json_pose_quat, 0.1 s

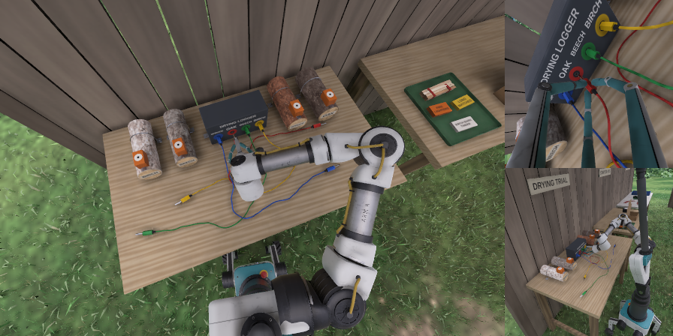R 654 -11 62, 82 6 -57, -56 -13 -82, 13, tips 0 -11 198, 12 6 199, -14 6 199. Base. Camera 239 -13 848, 35 -5 -93, -15 -99 0
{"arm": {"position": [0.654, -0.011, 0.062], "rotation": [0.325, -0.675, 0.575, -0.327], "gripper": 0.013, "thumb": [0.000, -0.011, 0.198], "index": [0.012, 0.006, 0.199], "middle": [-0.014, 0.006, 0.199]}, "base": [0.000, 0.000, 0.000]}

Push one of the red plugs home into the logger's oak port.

{"arm": {"position": [0.662, -0.010, 0.062], "rotation": [0.336, -0.680, 0.571, -0.313], "gripper": 0.000, "thumb": [0.000, -0.009, 0.198], "index": [0.001, 0.002, 0.195], "middle": [-0.002, 0.003, 0.195]}}
